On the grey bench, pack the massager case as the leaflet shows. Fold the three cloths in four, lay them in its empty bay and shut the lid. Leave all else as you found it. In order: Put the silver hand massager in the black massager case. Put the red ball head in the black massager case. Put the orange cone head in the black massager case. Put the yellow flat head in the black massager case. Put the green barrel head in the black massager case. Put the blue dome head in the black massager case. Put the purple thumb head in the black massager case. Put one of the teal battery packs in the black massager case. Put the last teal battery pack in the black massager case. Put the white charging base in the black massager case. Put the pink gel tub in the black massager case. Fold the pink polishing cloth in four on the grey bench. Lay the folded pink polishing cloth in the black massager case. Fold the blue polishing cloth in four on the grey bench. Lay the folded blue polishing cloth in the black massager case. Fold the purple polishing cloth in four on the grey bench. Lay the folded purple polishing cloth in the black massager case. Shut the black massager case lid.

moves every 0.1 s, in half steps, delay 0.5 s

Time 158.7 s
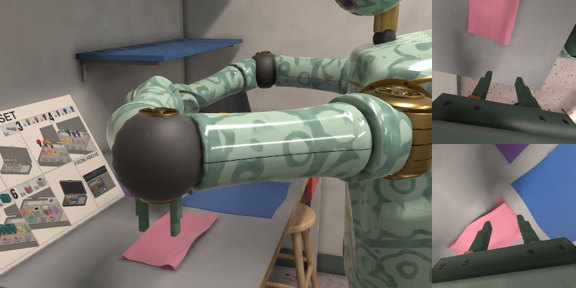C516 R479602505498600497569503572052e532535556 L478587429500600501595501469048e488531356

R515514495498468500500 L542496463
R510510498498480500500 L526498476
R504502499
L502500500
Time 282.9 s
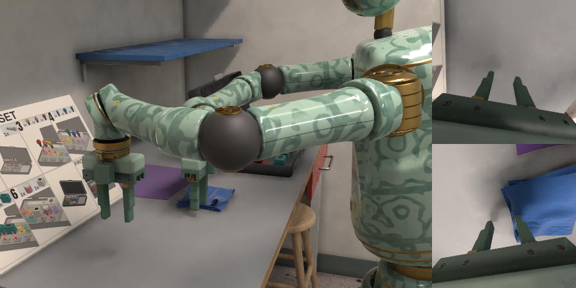C516 R489610511499600495531505595044e534544569 L451595461500600500595500469041e505542413

R508490509500534500500
R511494514498534502500
R511494516498534502503
R511496516498534502500
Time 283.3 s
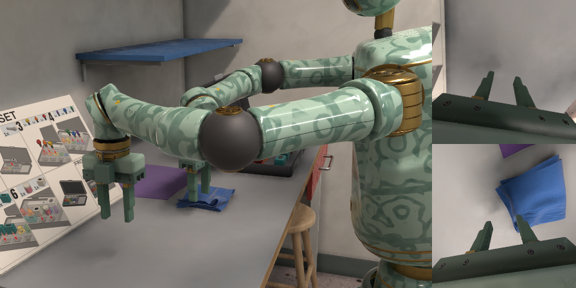C516 R489604511500600500553500585049e534539568 L451594461500600500595500469041e505542413

R511496516500534500504e505510524
R514496518500534500500
R514496520498534502500
R514498518498534502500
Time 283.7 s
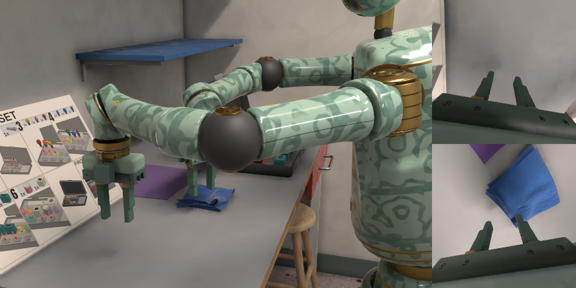C516 R491602514499600499573501569050e534539573 L451595461500600500595500469041e505542413

R513500516500534500500
R511500516500534500500
R511500514498534502500
R511500514498534502500
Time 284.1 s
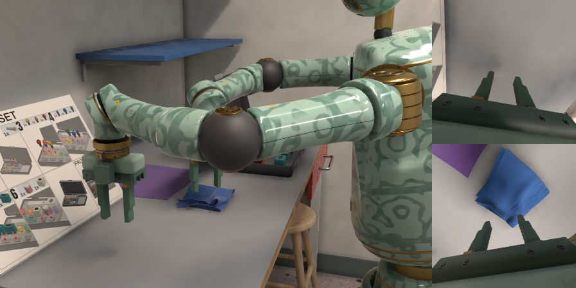C516 R494601518497600499588503547054e535541579 L451595461500600500595500469041e505542413

R511502512500534502503
R511506512500534502500
R511508512500534500500
R511510514500534500500
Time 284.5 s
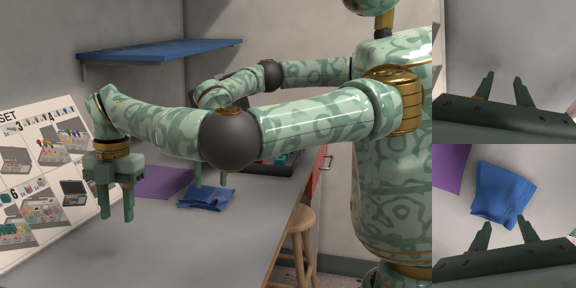C516 R496601521496600499597504523054e537542583 L451595461500600500595500469041e505542413

R511510512500534502500
R511512512500534502500e508522511
R510512510500530502500
R507506507500518502500
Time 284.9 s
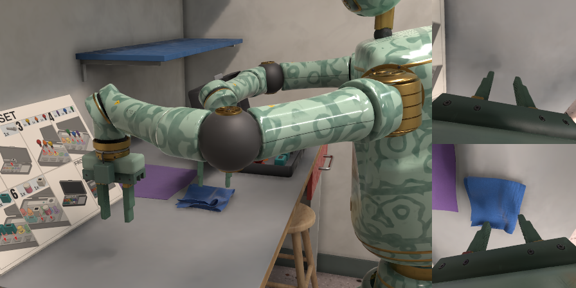C516 R498603524495600500600505496057e538544587 L451595461500600500595500469041e505542413

R502502502500506500500
hold
hold
R505514495
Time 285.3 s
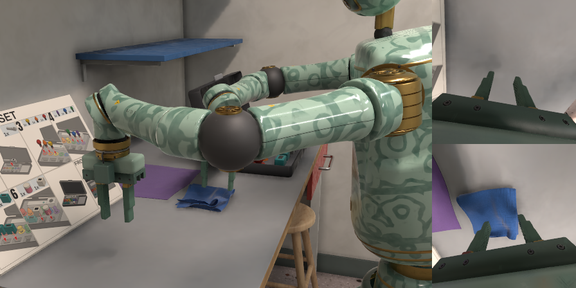C516 R500605527494600502596506472057e539548589 L451594461500600500595500469041e505542413

R508530490
R504534491
R502528498
R502520500
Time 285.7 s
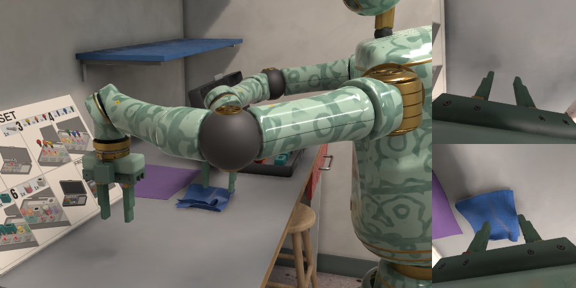C516 R500606527494600502595506469057e539548589 L451595461500600500595500469041e505542413

R502514500500500500496
R498506500
R495506503500500502495
R493506504
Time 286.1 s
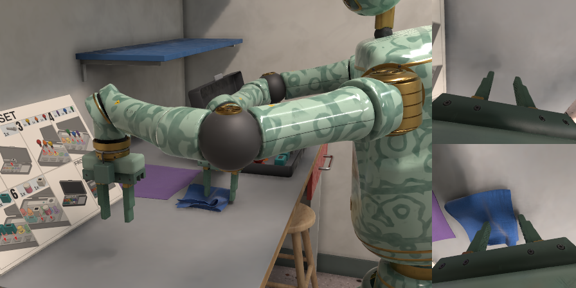C516 R501612526494600502595506469057e540552588 L451595461500600500595500469041e505542413

R493506504503502504492
R491506504
R491506504501500504494
R489506504
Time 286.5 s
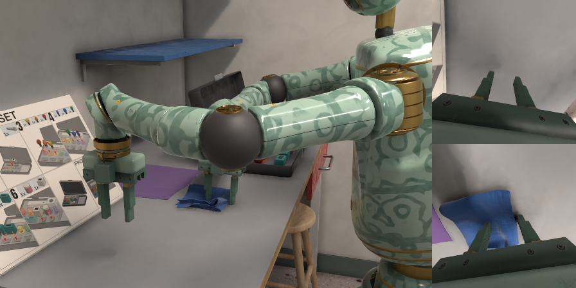C516 R501614526495600502595506469050e540553588 L451594461500600500595500469041e505542413

R491504504501500506494
R489504506503502505500
R491504504503502504495
R491506504503500504500
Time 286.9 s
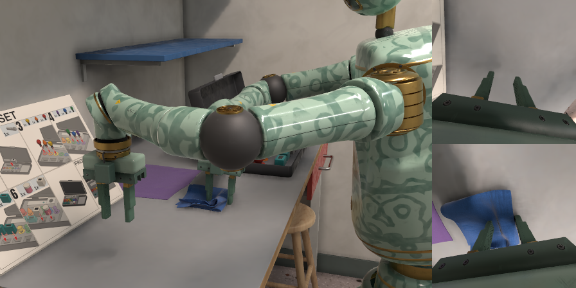C516 R501614526494600502595506469040e540553587 L451594461500600500595500469041e505542413

R491506504501500506500
hold
hold
R491506504503500504493
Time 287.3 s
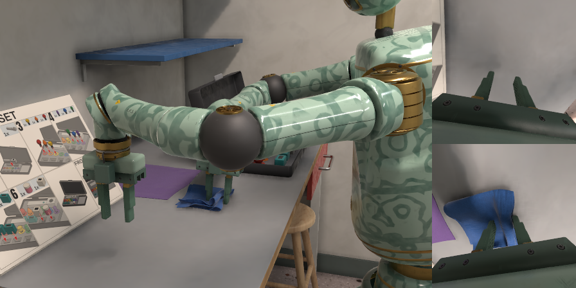C516 R499614526493600503595508469032e540553587 L451594461500600500595500469041e505542413

R487506507503500505490
R487506507502502508500
R489504506502502508490
R489506504504500507490
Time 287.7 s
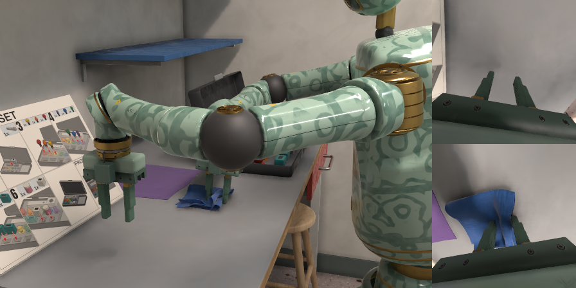C516 R499614526492600502595509469032e540553587 L451594461500600500595500469041e505542413

R491504504504500507496
R491504504504500507500
R493504504504500507493
R491504504501500506493
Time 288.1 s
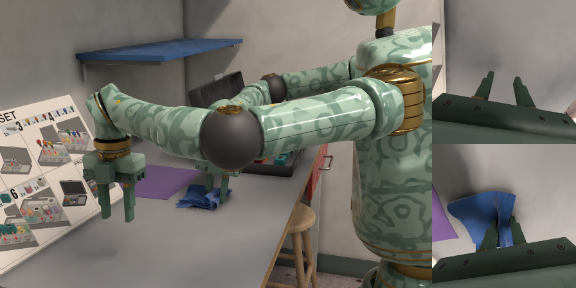C516 R498614527489599503594512469016e540553588 L451594461500600500595500469041e505542413

R493504504500500502495
R495506503500500502495
R498506502500500502495
R498506502
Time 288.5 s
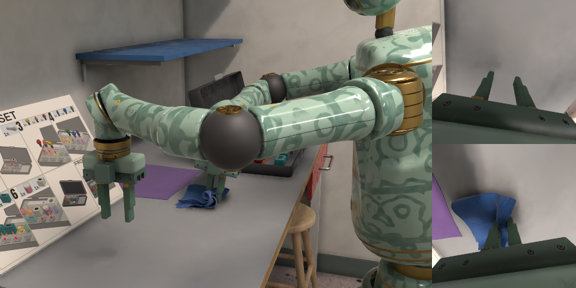C516 R497614527484599506594517470011e540552588 L451594461500600500595500469041e505542413

hold
hold
hold
R498494502
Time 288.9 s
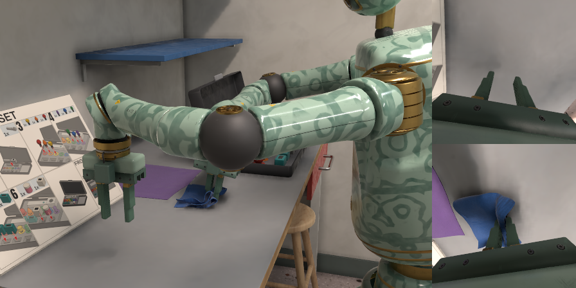C516 R496613527482598505593518470010e540552588 L451594461500600500595500469041e505542413

R498482502
R498470502499500496500
R496456501499500494500
R496448501498500490500
R494446501496500489500
R493444504496500489500e495474497
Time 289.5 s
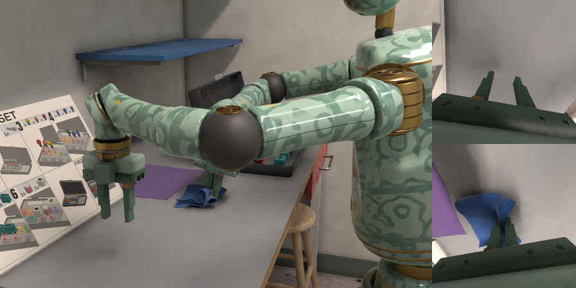C516 R496612528482598506593518470004e539551588 L451595461500600500595500469041e505542413

R493448504496500491500
R496468501
hold
R502498500
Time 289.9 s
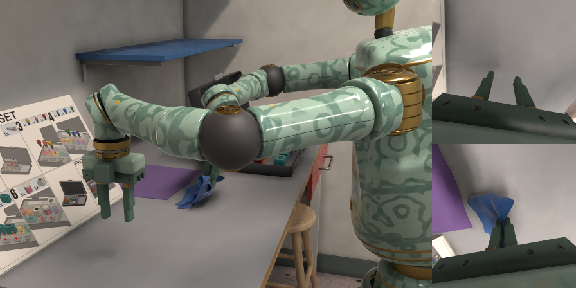C516 R494601528489599504594512469004e538544588 L451594461500600500595500469041e505542413

hold
hold
hold
R507466507500500498500
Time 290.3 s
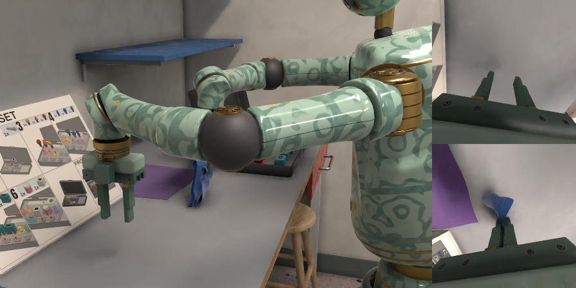C516 R493594528493600502595507469004e538541587 L451594461500600500595500469041e505542413

R515434513499500496500
R520426518499502494500
R523434524499502494500
R529444531499500496500
R533450540499500496500
R538454549
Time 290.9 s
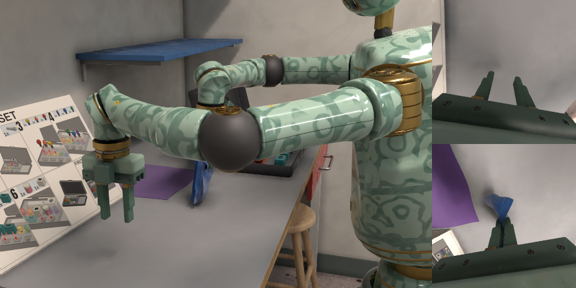C516 R495587530494600502595506469004e538536589 L451595461500600500595500469041e505542413

R542458555499500496500
R542464559
R541470563499500496500e540494559
R539480564e542500557
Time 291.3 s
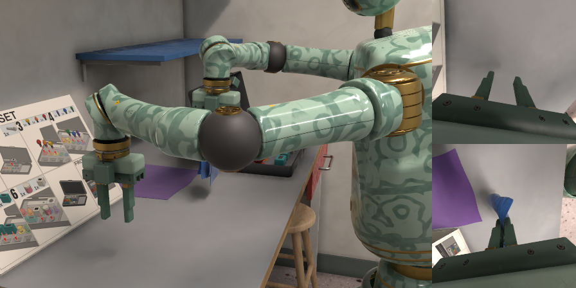C516 R501574537497600501595503469004e542528596 L451595461500600500595500469041e505542413

R537486564
R535486564
R536486568
R534490571
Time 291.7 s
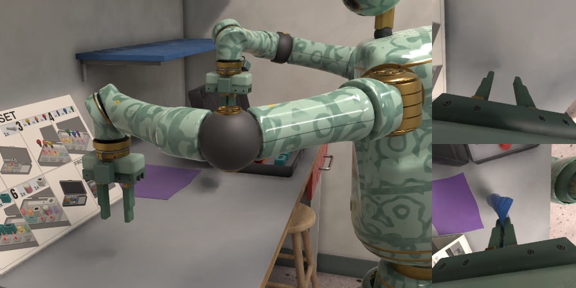C516 R509566549499600500595501469004e550524609 L451594461500600500595500469041e505542413

R532492569
R531492571
R531494571
R527498572
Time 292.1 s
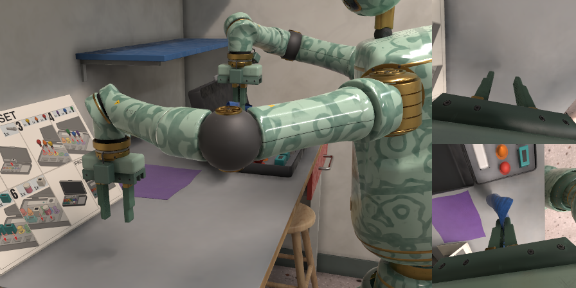C516 R517563564499600500595500469004e561523620 L451595461500600500595500469041e505542413

R525498573502500502500
R523500573
R523500573500500502500
R522498571501500504500
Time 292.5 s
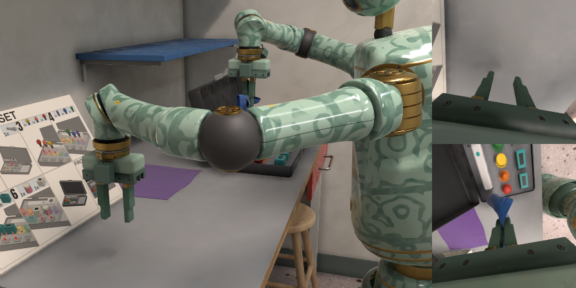C516 R524562579500600500595500469004e574522630 L451594461500600500595500469041e505542413

R522498571
R521498573502500502500
R521498575502500502500
R521500573502500502500
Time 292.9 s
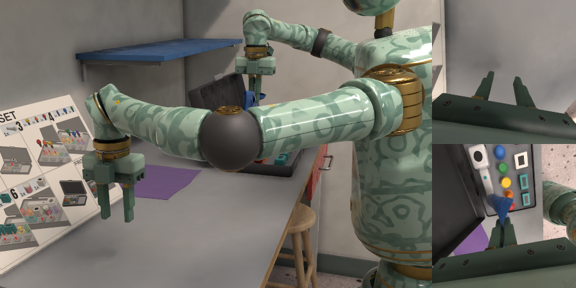C516 R529562596498600500595502469004e588523636 L451594461500600500595500469041e505542413

R520500571503500504500
R519500574503500504500
R519500576503500504500
R517502576503500504500
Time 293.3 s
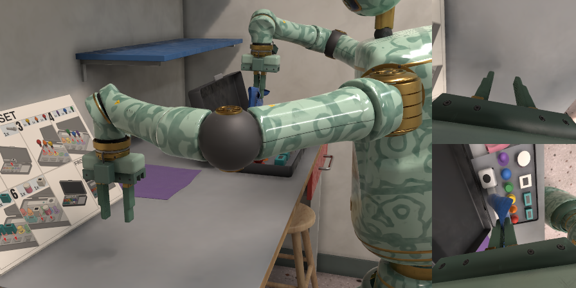C516 R533562612496600501595504469004e600524640 L451595461500600500595500469041e505542413

R515502575501500504500
R513504575503500504500
R511506577503500504500
R511506573503500504500
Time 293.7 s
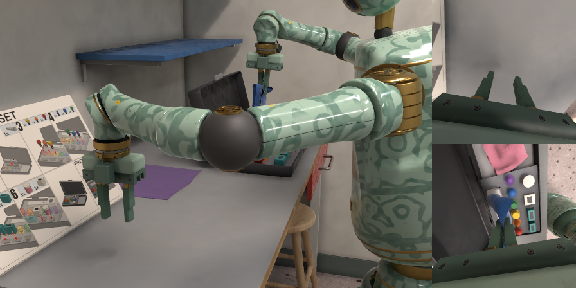C516 R537562628494600502595507469004e610527641 L451594461500600500595500469041e505542413

R508508572503502505500
R505516568503500505500
R503526565503500505500
R501538565504500507500
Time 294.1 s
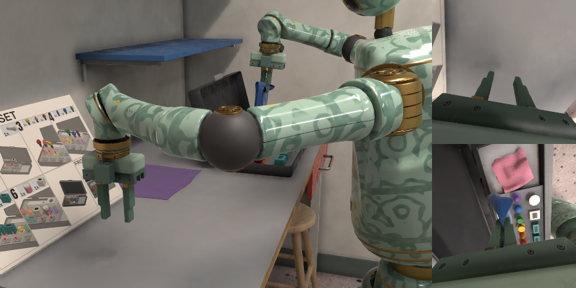C516 R540563645491600503595510469004e615528641 L451594461500600500595500469041e505542413

R500542559504500507500
R499526535
R498508511
hold
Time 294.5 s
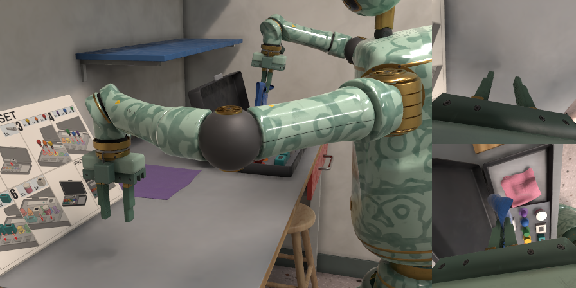C516 R541567660487599504594514469004e617530641 L451594461500600500595500469041e505542413

hold
hold
hold
hold
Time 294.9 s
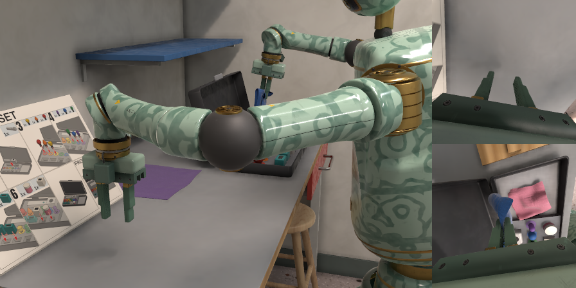C516 R541573669484599505594517469004e617532641 L451594461500600500595500469041e505542413

hold
hold
hold
hold
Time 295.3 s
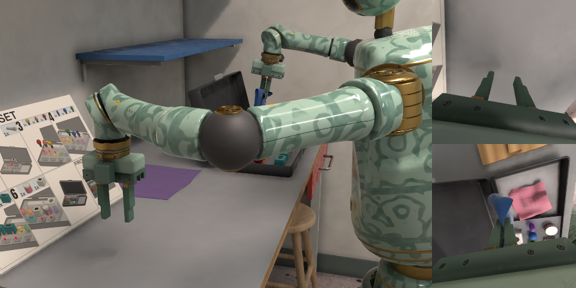C516 R541573668484599506594517469004e617532641 L451594461500600500595500469041e505542413

hold
R491512504500500502500
R482526510
R484532509500500502500
R489532506
R498530502501500504500
R506530499501500506500
R513530495503500505500
R519526492503500505500
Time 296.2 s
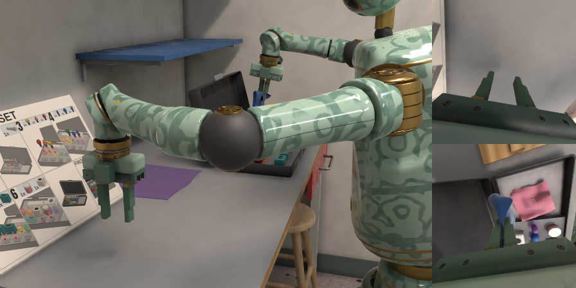C516 R538577670483598506594518469004e615532641 L451595461500600500595500469041e505542413

R525520491501500506500
R529516490501500506500
R531516490501500506500
R531514490501500506500
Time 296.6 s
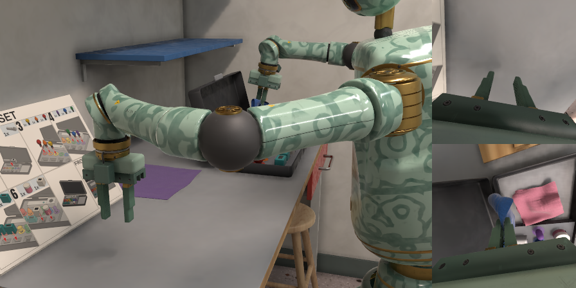C516 R538584670480598506593521469004e618534641 L451594461500600500595500469041e505542413

R531516490501500506500
R531518490501500506500
R529518490501500506500
R527520491501500506500
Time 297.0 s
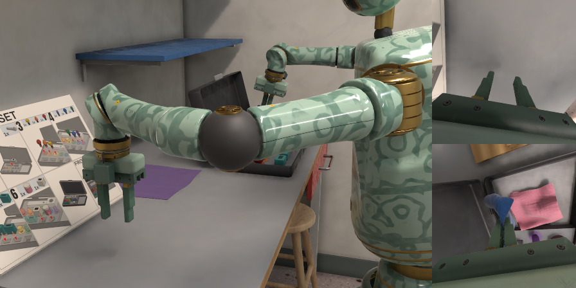C516 R543589668476597508592525470004e626536640 L451594461500600500595500469041e505542413

R525522491501500506500
R525522493502500508500
R525524493502500508500
R523524491502500508500e533510489
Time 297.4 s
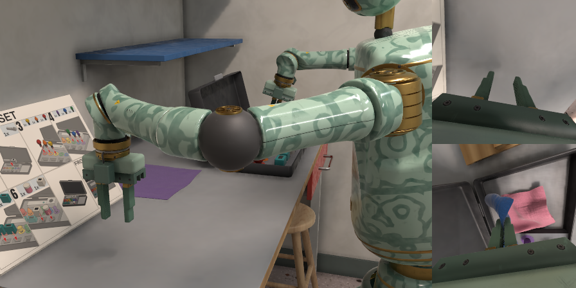C516 R550593666472596509591529470004e635536638 L451594461500600500595500469041e505542413

R519526492504500507500
R515524495504500509500
R511516496
hold
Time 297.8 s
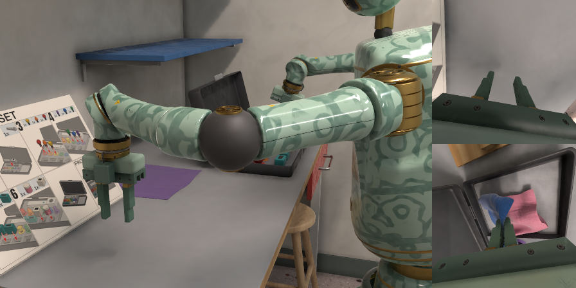C516 R555598665467594511589534470004e642537635 L451595461500600500595500469041e505542413

R502500500
hold
R502498500500500500510
R504500497499500494500
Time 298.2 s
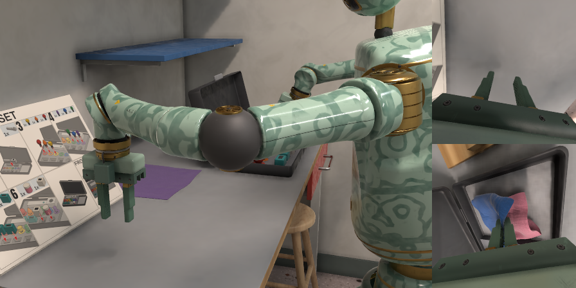C516 R559603663462591513587540471004e647538633 L451594461500600500595500469041e505542413

R507502496496500489521
R513504495494500479500
R517502495490500469506
R520498490490500469500
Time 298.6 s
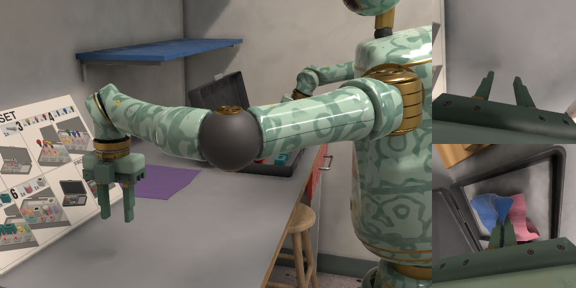C516 R559604663462591513587540471006e648538633 L451594461500600500595500469041e505542413

R522498485491500473500
R522500485493500475500
R522500485493500477500
R520498486495500483500
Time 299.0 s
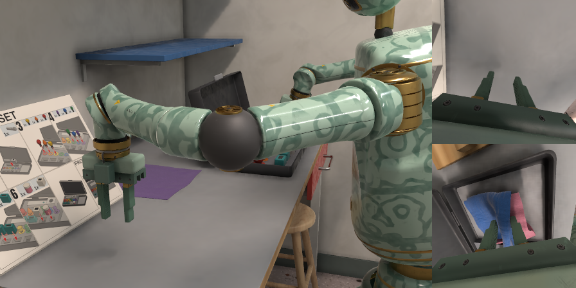C516 R562605662476597508592525470033e643537635 L451594461500600500595500469041e505542413

R518494490496500489497
R511484494
R502472498
R489458498500500500503
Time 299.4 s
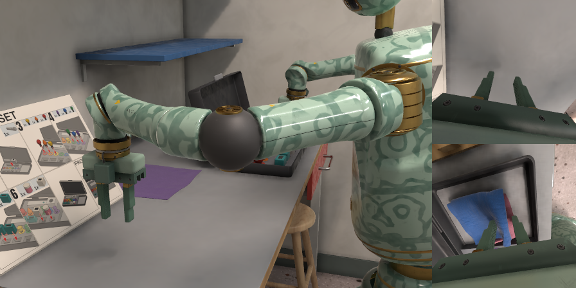C516 R566604659495600502595506469033e638537637 L451594461500600500595500469041e505542413

R482454500
R485470499
hold
hold
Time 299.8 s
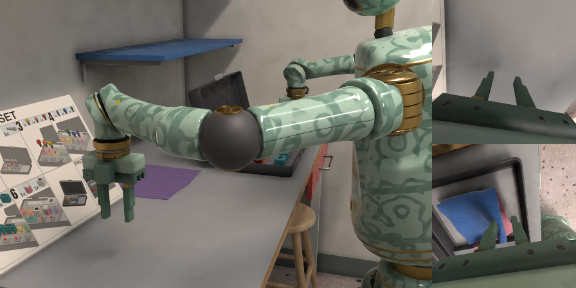C516 R569601658500600500595500469030e638536637 L451594461500600500595500469041e505542413

hold
hold
hold
R486472472500500500503
